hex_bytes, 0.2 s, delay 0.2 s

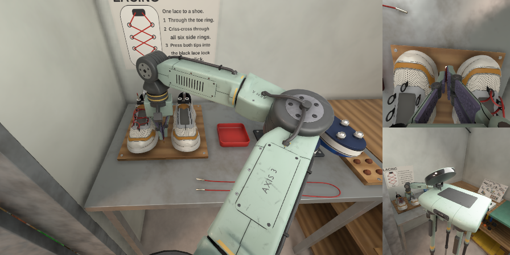R -102 425 455, 0 100 0, -99 0 -10, 2. Base. Head -17 41. Camera 516, 0 66 75, 100 0 0

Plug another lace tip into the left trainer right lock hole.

7868C35FF7FD80297AFFE800800800800800
